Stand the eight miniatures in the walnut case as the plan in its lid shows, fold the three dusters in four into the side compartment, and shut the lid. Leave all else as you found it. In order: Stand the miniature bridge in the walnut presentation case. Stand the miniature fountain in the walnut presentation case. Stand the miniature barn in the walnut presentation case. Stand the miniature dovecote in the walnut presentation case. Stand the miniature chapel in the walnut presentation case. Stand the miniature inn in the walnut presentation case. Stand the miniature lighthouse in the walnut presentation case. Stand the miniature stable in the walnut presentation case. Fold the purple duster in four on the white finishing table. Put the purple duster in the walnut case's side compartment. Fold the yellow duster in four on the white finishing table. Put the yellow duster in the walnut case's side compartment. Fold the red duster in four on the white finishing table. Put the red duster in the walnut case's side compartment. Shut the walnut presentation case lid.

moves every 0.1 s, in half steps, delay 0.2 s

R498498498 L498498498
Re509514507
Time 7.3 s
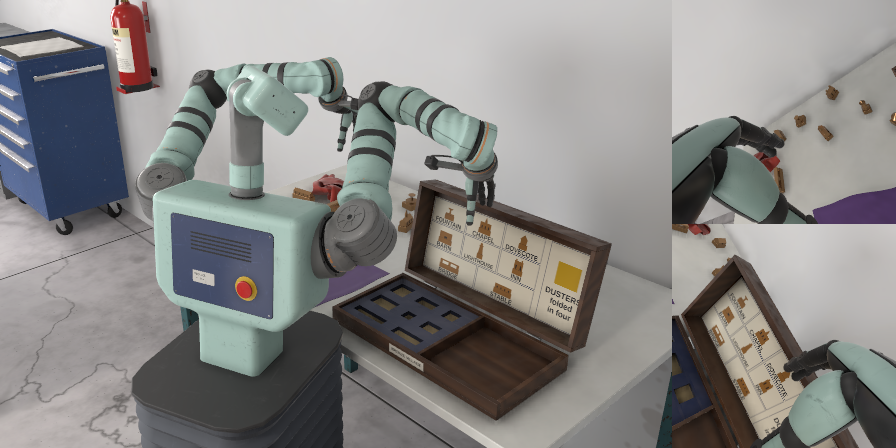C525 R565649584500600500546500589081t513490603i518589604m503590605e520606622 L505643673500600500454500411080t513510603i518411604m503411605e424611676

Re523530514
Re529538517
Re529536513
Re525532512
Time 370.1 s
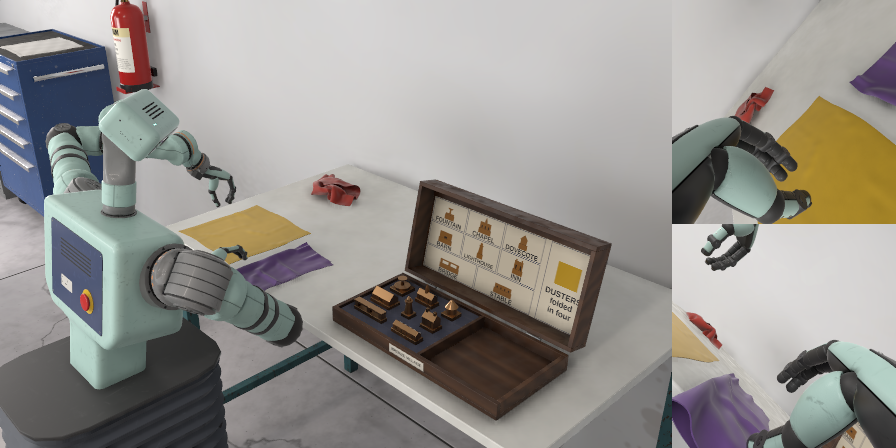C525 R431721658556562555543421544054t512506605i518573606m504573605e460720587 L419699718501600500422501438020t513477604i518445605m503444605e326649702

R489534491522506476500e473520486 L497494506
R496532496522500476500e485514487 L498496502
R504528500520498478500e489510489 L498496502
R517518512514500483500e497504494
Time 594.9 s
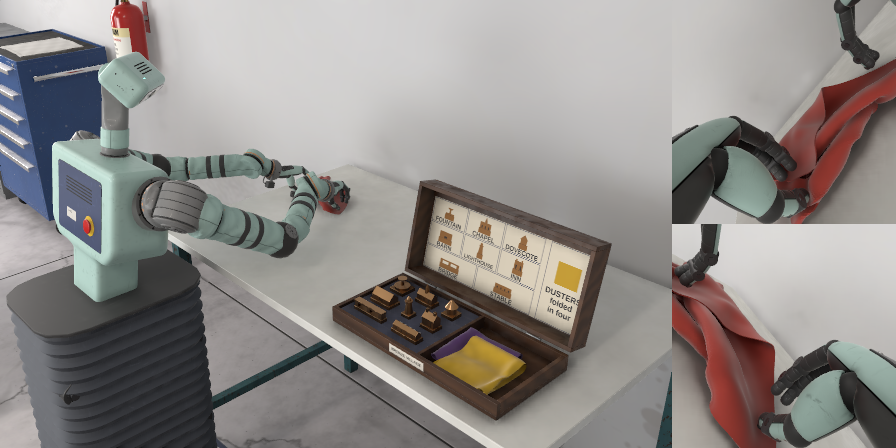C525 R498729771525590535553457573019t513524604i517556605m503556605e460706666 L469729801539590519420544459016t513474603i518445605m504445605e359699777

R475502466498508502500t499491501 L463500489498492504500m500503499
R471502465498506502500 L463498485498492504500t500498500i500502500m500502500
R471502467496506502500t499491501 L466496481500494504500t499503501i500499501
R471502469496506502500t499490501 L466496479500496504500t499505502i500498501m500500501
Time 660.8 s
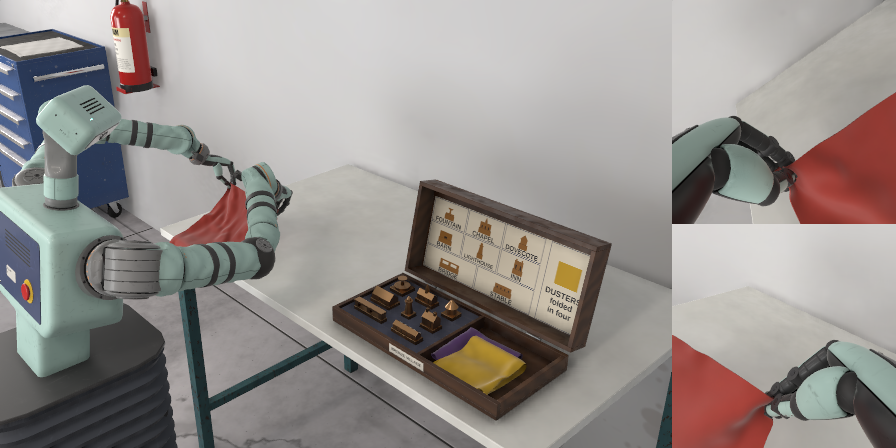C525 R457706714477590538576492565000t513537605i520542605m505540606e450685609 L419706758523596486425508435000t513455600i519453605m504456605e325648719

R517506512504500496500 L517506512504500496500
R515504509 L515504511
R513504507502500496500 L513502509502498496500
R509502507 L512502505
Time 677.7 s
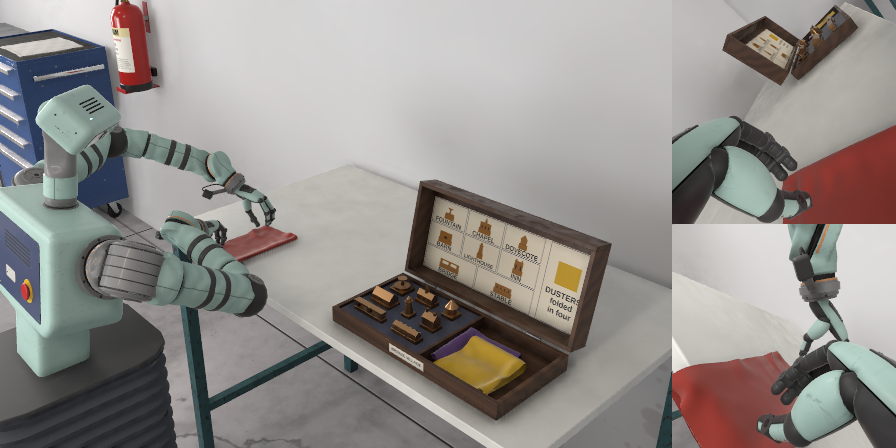C525 R416721691513592538547461579021t513523605i518556605m503556605e446705598 L442716721528595490410530532021t513478605i518444606m504444606e345652717

R501492472514510499500 L444480495495470491500
R500494474514508499500t500498500i500502500m500502500 L445488489495470490500i500498500m500498500
R498496480514508497500t500497500i500503500m500503500 L445494481493472487500t500502500i500497500m500497500
R495500484514506497500t500498500i500502500m500502500 L448500473491472485500t500501500i500499500m500499500
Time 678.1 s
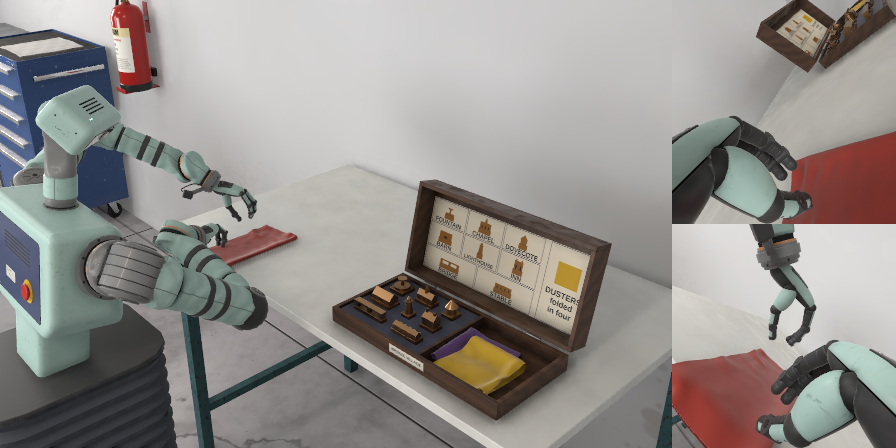C525 R417719685515587547552453571023t513522605i518557605m503557605e447710593 L429712721536593495407536509023t513479605i518443606m504443606e328646719

R493500483514504497500t500496500i500503500m500503500 L448504471491472485500t500504500i500497500m500497500
R493500483512504495500t500498500m500501500 L450504471493472485500t500501500i500499500m500499500
R493500485512506495500t500496500i500504500m500504500 L450504471493472483500t500505500i500495500m500495500
R493500485514506495500t500499500i500502500m500502500 L450504471491472483500t500501500i500499500m500499500
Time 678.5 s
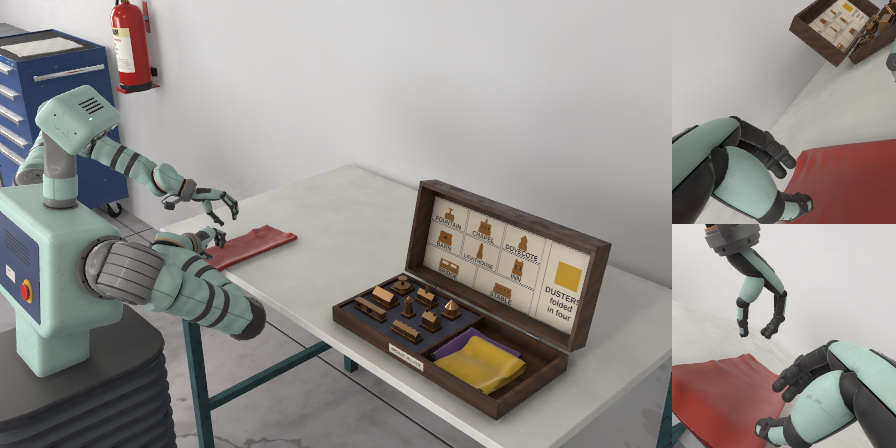C525 R416719682519581555553444564029t513518605i518560605m503560605e445713590 L418713715547588499412546487028t513481605i518440606m503440606e313650719

R493500485514504495500t500495500i500504500m500505500 L451506469491474483500t500505500i500495500m500495500
R493504485515504493500t500498500i500501500m500501500 L453508468494474481500t500501500i500499500m500499500e465526493
R491506485517504491500t500494500i500505500m500505500 L453514464498476478500t500506500i500494500m500494500e476532494
R491508485519502492500t500499500i500501500m500501500 L455518462502482474500t500501500i500499500m500500499
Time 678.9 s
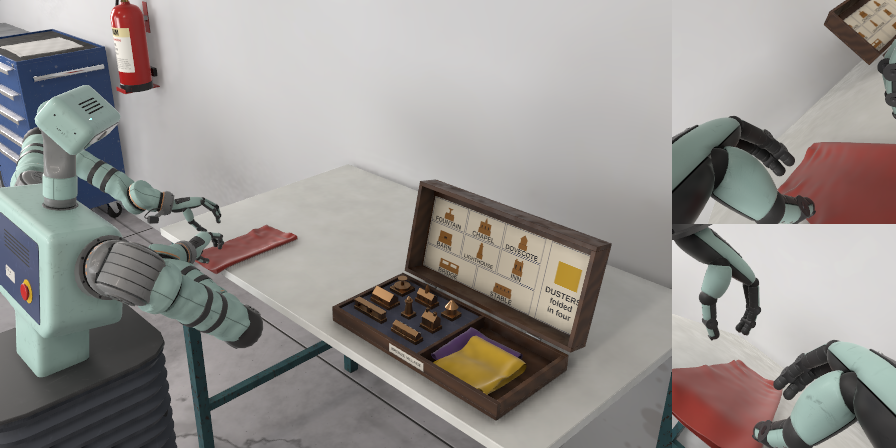C525 R414720680525574562553436555036t512515605i518564606m503564605e444716588 L408714709558582505424555466035t512485605i518436606m503436606e302657717

R489510487521500490500t500495500i500505500m500505500 L461524460507488470500t500506500i500495500m500495500
R487512489521500488500t500499500i500502500m500501500e500502496 L470528459509490469500t500501500i500499500m500499500
R487514491519500488500t500495500i500505500m500505500 L474530457511494469500t500506499i500495499m500494500
R487516493517500487500t500498500i500502500m500502500 L476530460513496469500t500501500i500499500m500499500
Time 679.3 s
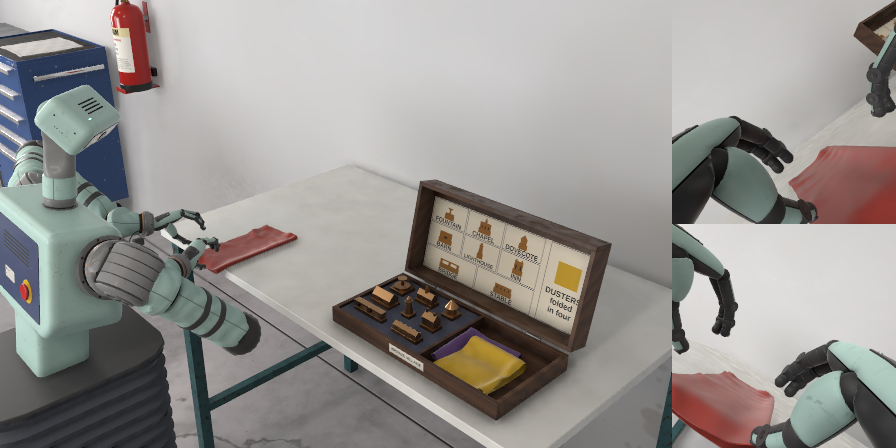C525 R412722678531562573548424544044t512511605i518568606m503568605e443718585 L399719702572567515442571461043t512489605i518433606m503433605e298668716

R489516493517498485500t500495500i500505500m500505500 L479530468515496471500t500505500i500495500m500495500
R493518493517498485500t500498500i500502500m500502500 L486530475514496475500t500502500i500498500m500498500e509568487
R496520496517500485500t500496500i500503500m500503500 L492530481514498477500t501504500i500496500m500496500e513558489
R498522498515500485500i500502500m500503500 L495528488514500481500
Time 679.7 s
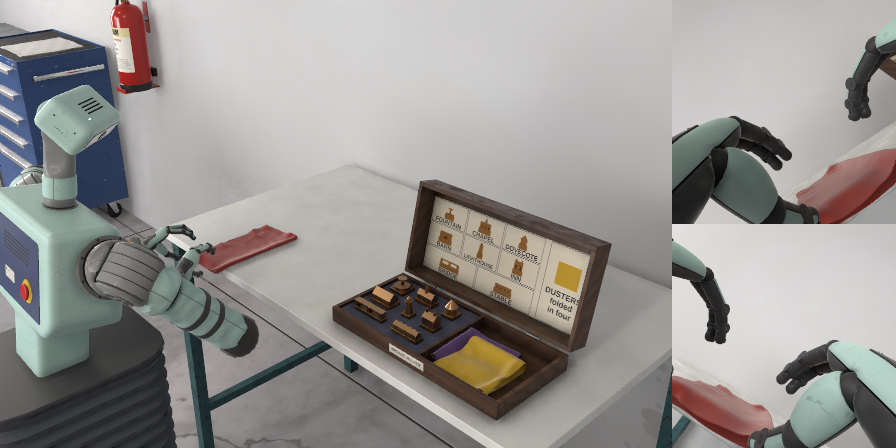C525 R410726677536548580539414534052t512508605i518572606m503572605e442719585 L395725695584548523460585467051t512492605i518429605m503429605e298684713

R500522498513500487500 L498524496513500485500t500503500m500498500
R500520498511500487500t501498500i500502500 L500520498511500487500i500498500m500498500
R500516498509500489500 L500516498509500489500
R500510498507500491500 L502512498509500491500
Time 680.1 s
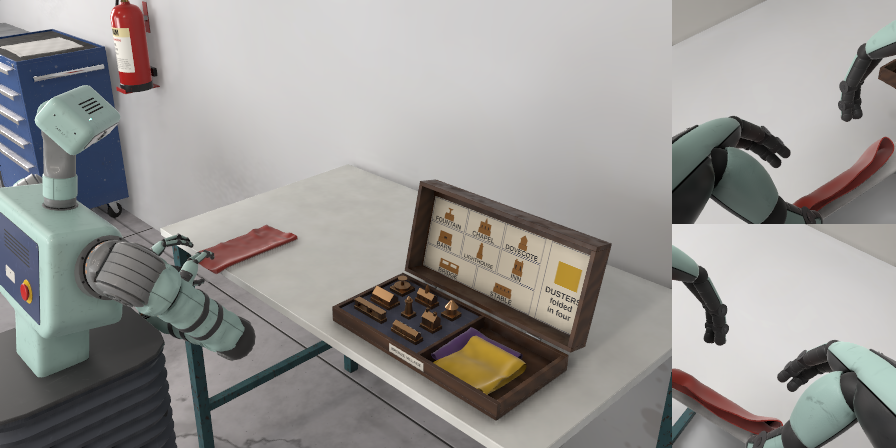C525 R410730677541535584529408524056t512505605i518574606m503574605e439721585 L395730694590535527471593476056t513495605i518426605m503426605e300693710

R500506498507500493500 L502508498507500495500
R500506498504500496500 L500506498504500496500
R500502498502500498500
hold
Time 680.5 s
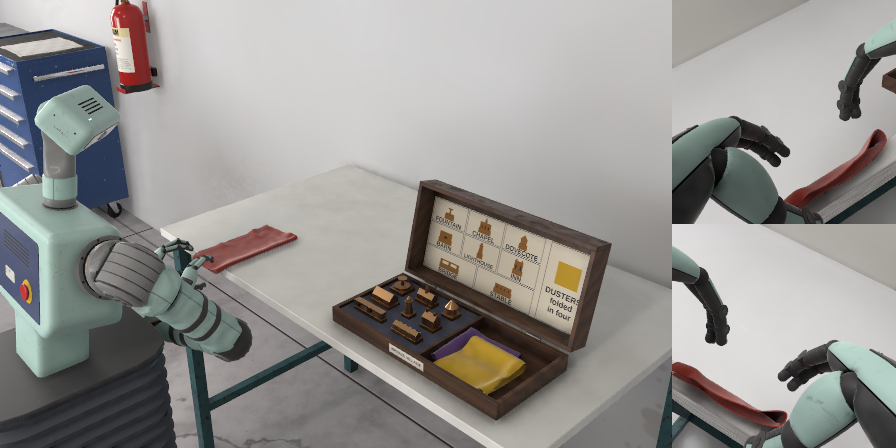C525 R410733677542529586524405520058t513504605i518574606m503574605e438722585 L395733695591528529477595480057t513495605i518425605m503425605e301697709

hold
R502498498 L502498498
R506498501 L506498503
R510498505 L510498505
R511500509500500498500e505490510 L513498507
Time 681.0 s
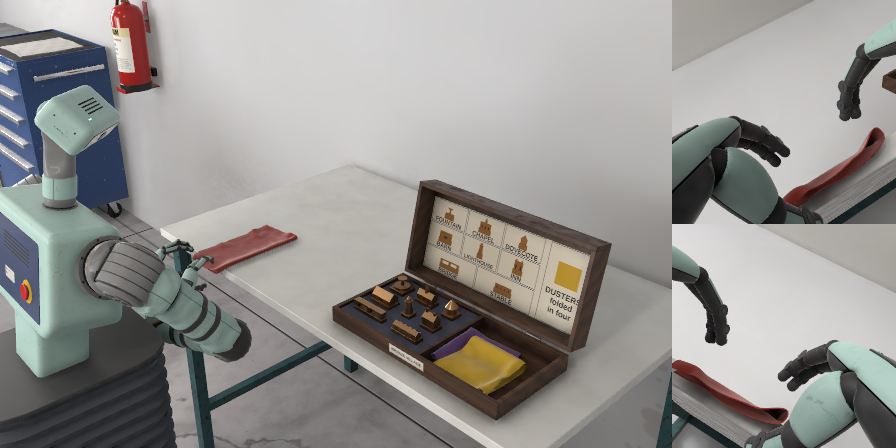C525 R411733677542528586524405520058t513504605i518574606m503574605e438722585 L396733695592528529477595481057t513495605i518425605m503425605e302697709

R515500511e507488513 L515500509500500498500
R517500512500500498500 L519500512
R519502512 L521500512
R519500514 L519500514500498500500
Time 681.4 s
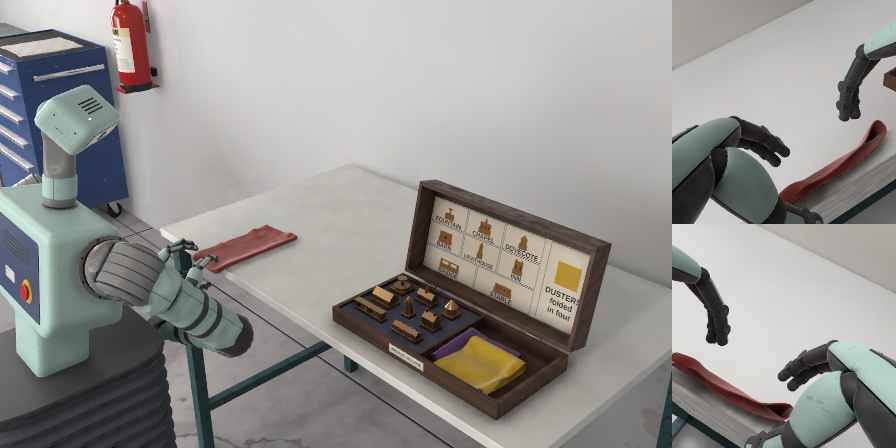C525 R414734680543528586523405519058t513504605i518574606m503574605e439720587 L399734697592527529478596481057t513495605i518425605m503425605e304698709

R517498512 L517498512
R515496509 L515496509
R513496507 L511496509
R509496507 L509496507
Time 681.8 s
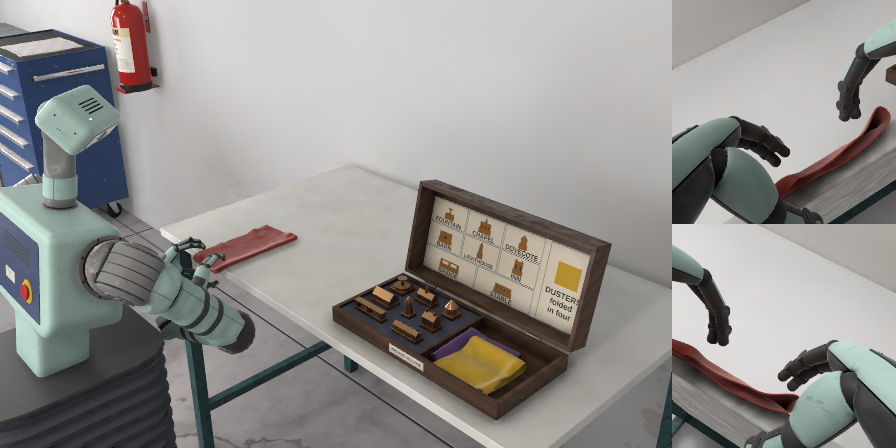C525 R418734683543528586522405520058t513504605i518574606m503574605e440719588 L403734701592527529478596480057t513495605i518425605m503425605e306699709

R508496505502500498500 L508496505502500500500
R504496502 L506496503
R502496500500500500500
hold
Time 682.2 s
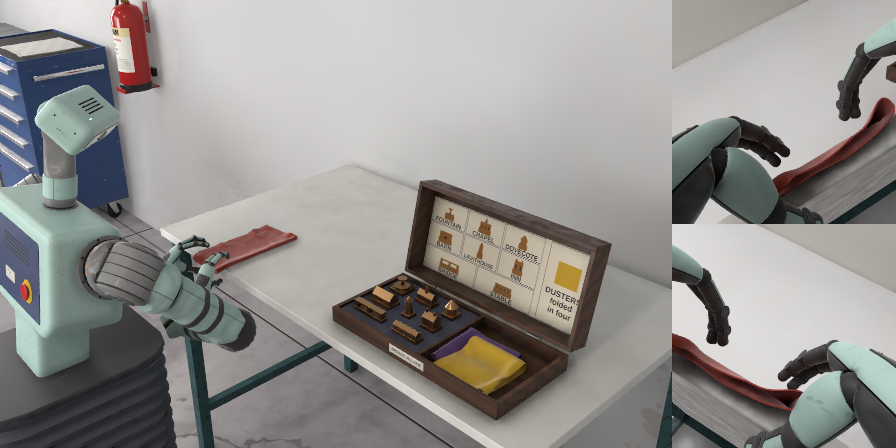C525 R420734685543527586522404519058t513504605i518574606m503574605e440718589 L405734702592527529478596481057t513495605i518425605m503425605e307699710

hold
hold
R498490496m500499500 L498490496t500499500i500501500m500501500e504492504
R497484494t500506500i500496500m500497500 L497482494t500494500i499505500m500503500e501488506
R495484493t500503500m500495500 L497482494t500497500m500505500
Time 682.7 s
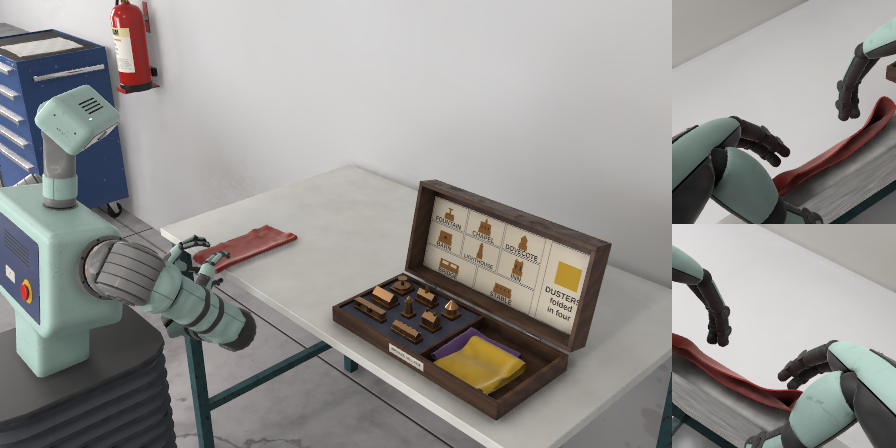C525 R420734685543527586522404519058t513504605i518574606m503574605e441718589 L405734702592527529478596481057t513495605i518425605m503425605e308698710

R496488496t500505500i500494500m500495500 L496488496t500495500i500504500m500505500
R498492496m500495500 Li500505500m500505500
R496496496t500506500i500494500m500493500 L496496496t500495500i500507500m500507500
R497498494t499510500i500493500 Lt500490500i500510500m500505500
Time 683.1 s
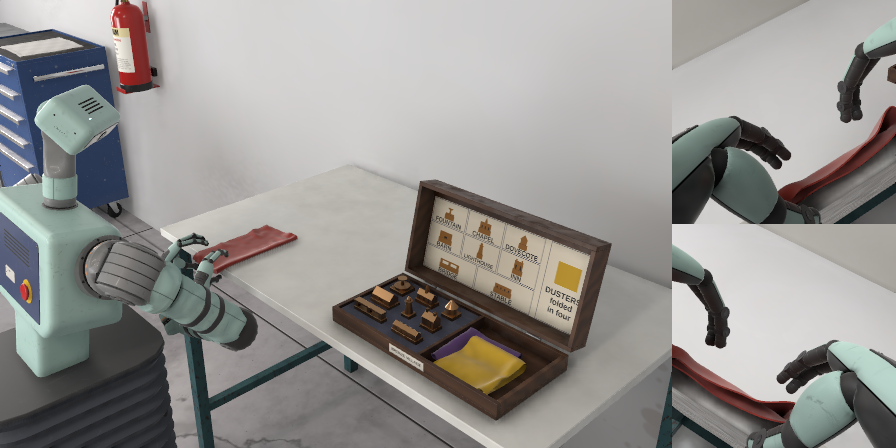C525 R419731684543527586522404519049t513508605i518570606m503570605e441717589 L404731702592527529478596481048t513491605i518430605m503430605e307697711

R497498494t499510500i500493500m500493500 L497496494t500490500i500506500m500507500
R497498494t500511500i500493500m500495500 L497498494t500489500i500506500m500507500
R497496494t500505500i500492500m500493500 L495498493t500495500i500508500m500507500
R495496493t500506500i500488500m500489500 L495496493t500495500i500511500m500511500
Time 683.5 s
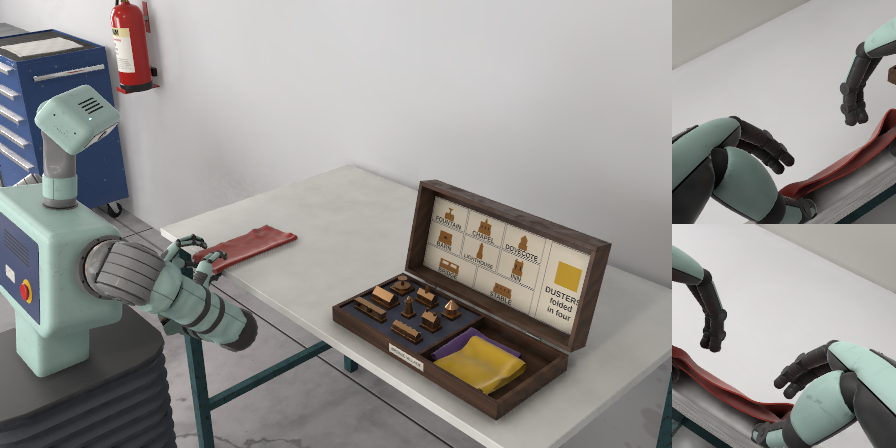C525 R418731684543527586522404519032t512518605i518562606m503562606e441718588 L404731701592527530478596481031t513482605i518439605m503437605e306697710

R495496493t500505500i500493500m500494500 L495496493t500495500i500506500m500506500
Rt500505499i500494499m500494499 Li500505500m500506500
Rt500504499m500498499 Lt500494500m500504500
R500498498t500506498i500495498m500497499 Lt500495498i500505499m500503499
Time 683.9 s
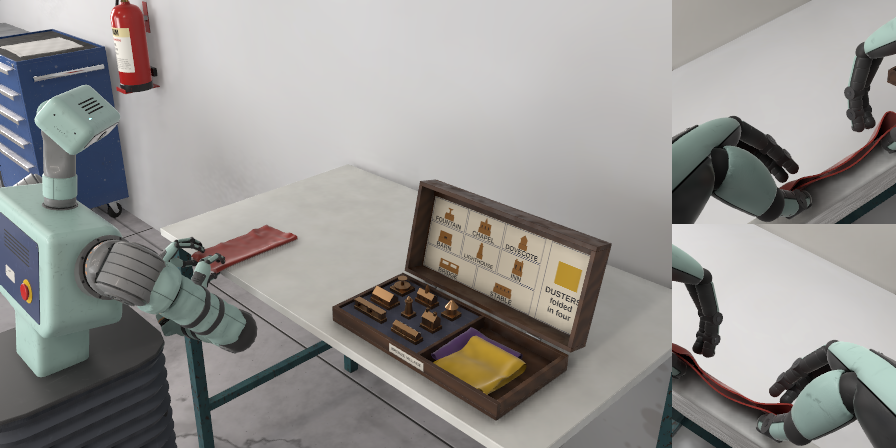C525 R417731683543527586522404519015t513525605i518552606m503553606e441718588 L402731700592527530478596481015t513476605i517448606m503447606e306697710

R498498498t500501500i500498500m500498500 Lt500497500i500503500m500503500
Rt500503500i500497500m500496500 L498496496t500495500i500506500m500506500
Rt500502501i500498501m500496501 Lt500497500i500505500m500505500
Rt500503500i500496500m500496500 Lt500495500i500507499m500506500
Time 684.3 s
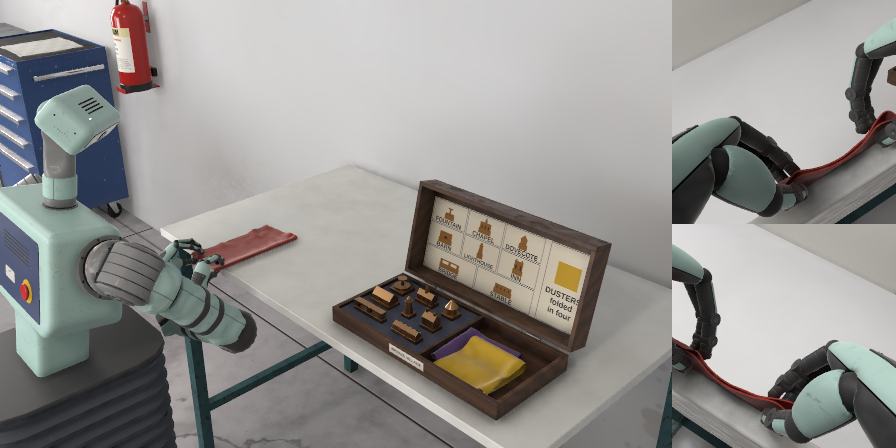C525 R417731683543527586522404519008t513529604i518548605m503550605e441718588 L402731700592527529478596481006t513471604i518452606m503451605e306697710

Rt500504500i500496500m500495500 L500498498t500494500i500506499m500506500
Rt500505500i500495500m500494500 Li500506498m500506499
Ri500495500 Lt500494499i500504499m500503499
Rt500506500i500494499m500494500 Lt501484495i499510497m501507497
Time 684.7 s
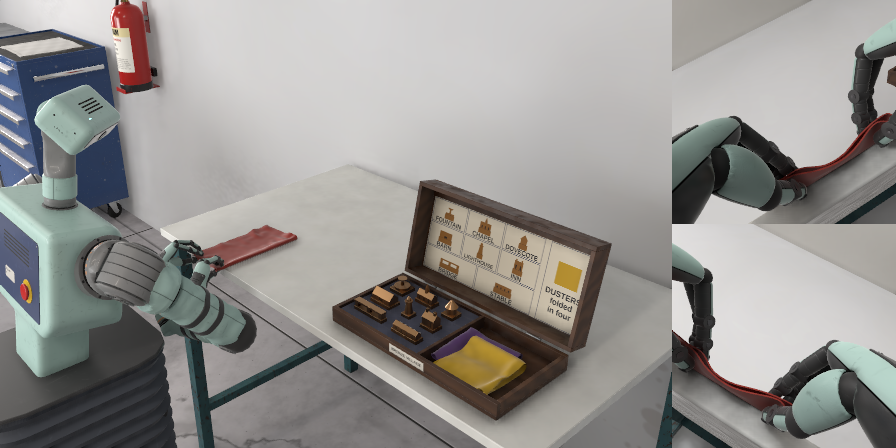C525 R417731683543527586522404519001t513531605i518545605m503545606e441718588 L402731700592527529478596481000t513469606i518457606m503456607e306697710

Rt500506498i499495498m501497498 Lt502476491i498514494m501509495
Rt501516495i498490496m501493497 Lt502473488i497517492m501511494
Rt502525491i498485494m501490495
Rt503528489i498485493
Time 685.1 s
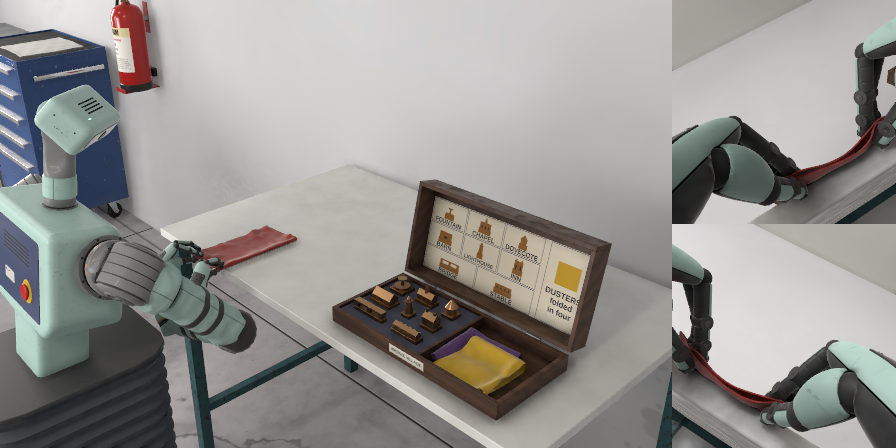C525 R417731683543527586522404519000t513530606i518542605m503543606e441718588 L402731700592527529478596481000t513468606i518458606m504457607e306697710

Rm501490495 Lt502474489
hold
hold
Rm503490495
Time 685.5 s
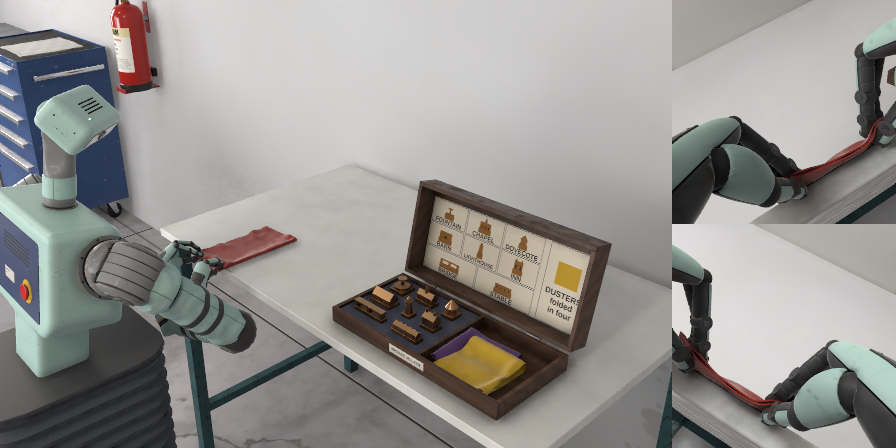C525 R417731683543527586522404519000t512530606i518542605m501542607e441718588 L402731700592527529478596481000t513469606i519459605m504458606e306697710

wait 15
L500496498
R502492498498500502500e508492505 L500492498498500502500
R502486498498500504500 L502486500496500504500
R504480500495500506500 L504480500495500506500
R506476503493500509500 L504474500493500507500
R506470503491500511500 L508470505491500511500
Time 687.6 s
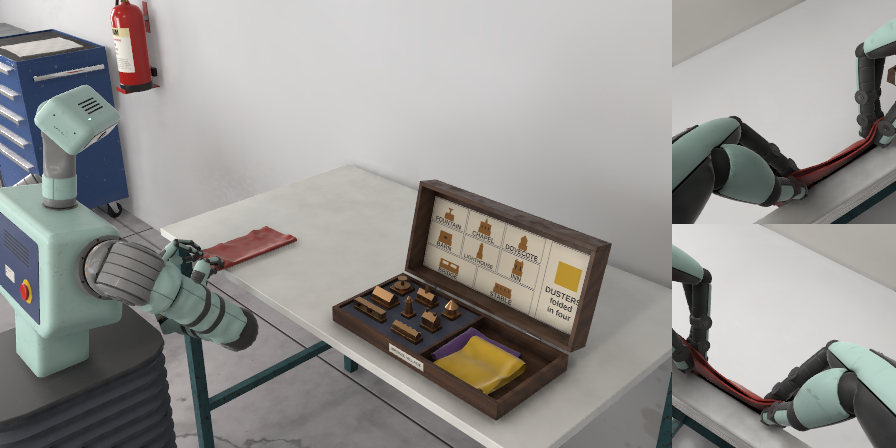C525 R417730683542529586524405521000t512530606i518542605m501542607e442717588 L403730700591530529476595479000t513469606i519459605m504458606e305695711

R510466505489500513500 L511466507489500513500
R515462509486500517500 L513462509486500517500e501452516
R519458514484500519500 L517460514484500519500e502444518
R519456516482500520500 L521454516482500520500
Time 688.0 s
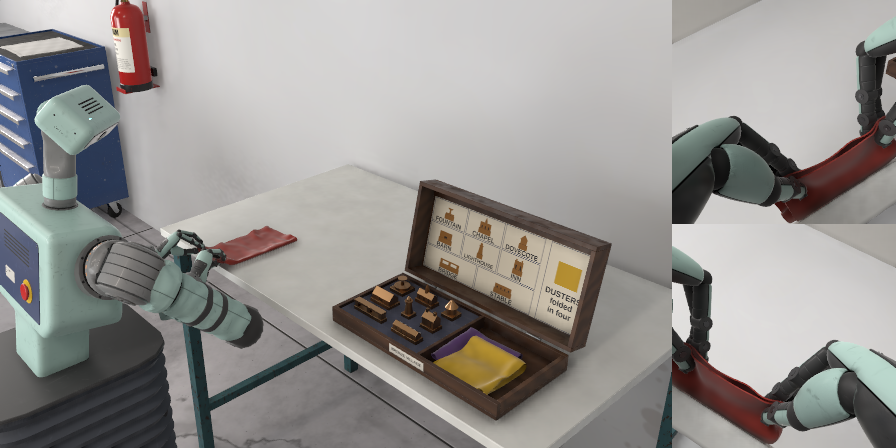C525 R419724685539540583533410528000t512530606i518542605m501542607e446714588 L405724702588540526467590472000t513468606i519459605m504459606e304686714

R521452516480500522500e521472512 L521450516480500522500
R525444516480500524500i497484492e523468516 L523446516480500524500
R527440516480500526500e518466518 L527442516480500526500
R527438516480500524500e515466517 L529436517478500526500
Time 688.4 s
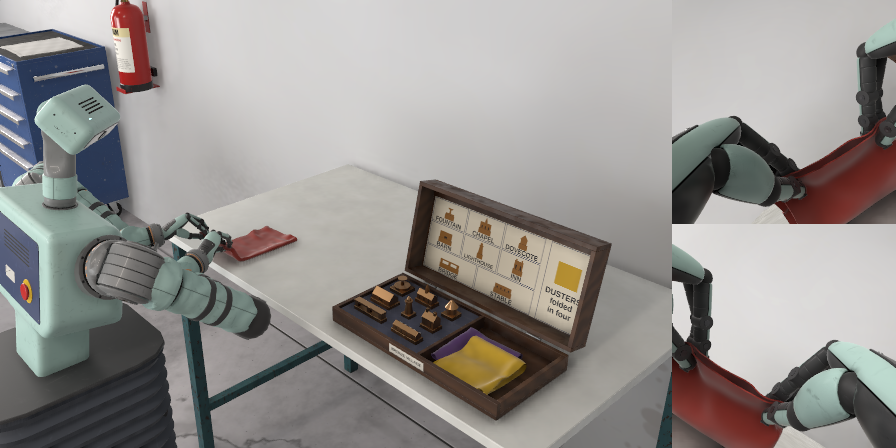C525 R424715688531558576547421541000t512530606i518542605m501541607e450708591 L409715706580557519454579459000t513468606i519459605m504459606e304673717

R527436514480500522500t503528489e512464519 L527436516480500524500
R529436513480500522500t503529489m503490495e512462523 L527436514480500522500
R529436513480500522500e510460525 L527436512480500522500
R529436513482500522500e508458527 L527436512482500524500
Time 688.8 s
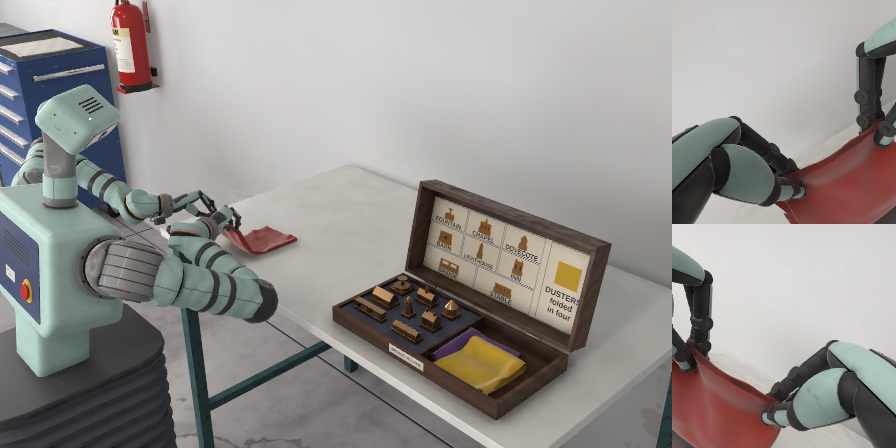C525 R429703692519573565560439552000t512530606i519541605m501541607e454700595 L415703710568573509440561448000t513468606i519459605m504459606e307657718

R527436512482500522500e506456527 L527436512482500522500
R527436508482500520500e506454527 L527434508482500520500
R526434504482500518500e506452525 L526434504482500520500
R524434496484500519500e506452519 L526434498484500519500
